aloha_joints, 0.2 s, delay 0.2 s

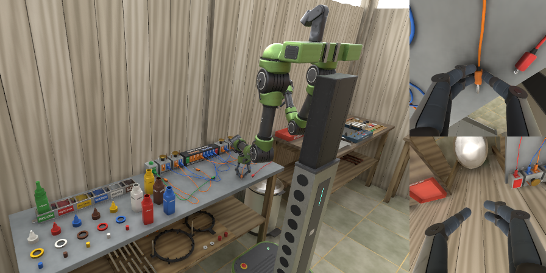R joints 24 12 131 -36 -104 -115, 483 -461 388, 43 -11 -90, 19 98 -3, 23, tips 0 -21 146, 12 19 147, -12 19 147. L joints -24 -6 89 31 -105 64, 330 64 17, -1 9 -100, -81 -59 -4, 9, tips 0 15 145, 12 -11 146, -12 -11 146. Torso joints 816. Base. Camera -673 1250 902, 71 -60 -38, -63 -78 5
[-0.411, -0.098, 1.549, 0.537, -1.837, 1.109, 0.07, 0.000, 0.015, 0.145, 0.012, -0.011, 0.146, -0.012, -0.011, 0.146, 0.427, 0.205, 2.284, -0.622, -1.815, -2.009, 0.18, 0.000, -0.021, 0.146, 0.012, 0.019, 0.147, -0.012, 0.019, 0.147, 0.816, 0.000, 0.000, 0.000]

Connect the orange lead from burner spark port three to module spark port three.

[-0.419, -0.098, 1.573, 0.538, -1.853, 1.129, 0.00, 0.000, -0.011, 0.131, 0.012, 0.008, 0.136, -0.012, 0.009, 0.136, 0.428, 0.204, 2.285, -0.622, -1.815, -2.010, 0.18, 0.000, -0.021, 0.146, 0.012, 0.020, 0.147, -0.012, 0.019, 0.147, 0.816, 0.000, 0.000, 0.000]
